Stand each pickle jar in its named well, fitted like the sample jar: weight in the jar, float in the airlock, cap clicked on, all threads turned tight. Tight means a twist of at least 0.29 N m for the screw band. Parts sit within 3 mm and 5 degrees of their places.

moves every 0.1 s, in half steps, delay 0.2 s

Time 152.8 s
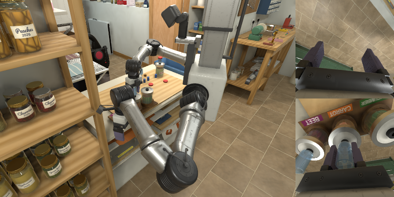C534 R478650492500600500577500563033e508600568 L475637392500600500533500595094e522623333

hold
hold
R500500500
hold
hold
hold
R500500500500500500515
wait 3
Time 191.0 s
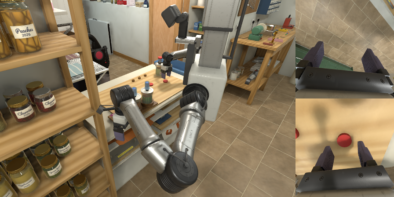C534 R540676600500600500570501571059e619622622 L475637392500600500533500595094e522623333

R497550499500500500494
R499556498
R499542498
R500524500
hold
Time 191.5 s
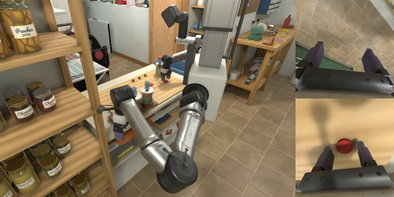C534 R540684600500600500570500571059e617622623 L475637392500600500533500595094e522623333

hold
R500500500500500500475
hold
hold
hold
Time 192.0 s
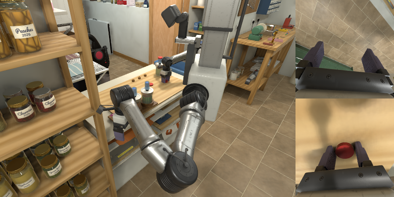C534 R540686600500600500570500571041e617623623 L475637392500600500533500595094e522623333

hold
hold
R489472477
R477446451
R464436429
R459442415
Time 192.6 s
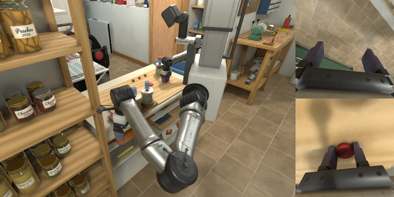C534 R539683597500600500570500571041e614622624 L475637392500600500533500595094e522623333

R457444410e402482513 Le499500498
R459444409e397472507
R458442412
R460444411
R459444409
